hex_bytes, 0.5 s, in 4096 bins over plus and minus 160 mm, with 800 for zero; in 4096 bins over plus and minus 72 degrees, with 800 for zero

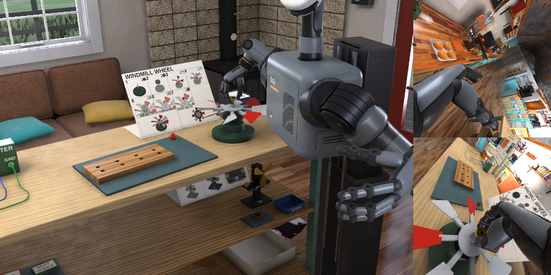R 94 596 1909, 0 100 1, -99 0 -14, 21, tips 17 26 124, 25 63 125, 6 66 125, -13 42 57. L 223 364 709, -98 1 22, 21 -34 92, 96, tips 17 13 122, 29 -106 124, 6 -107 125, -18 -107 121. Base. Camera 772, -1 38 93, 100 3 0

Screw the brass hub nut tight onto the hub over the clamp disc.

8077F98B2800800800ED5800800800800800800800800800800800800800800800800800800000800800800800800800800800800800800800800800800
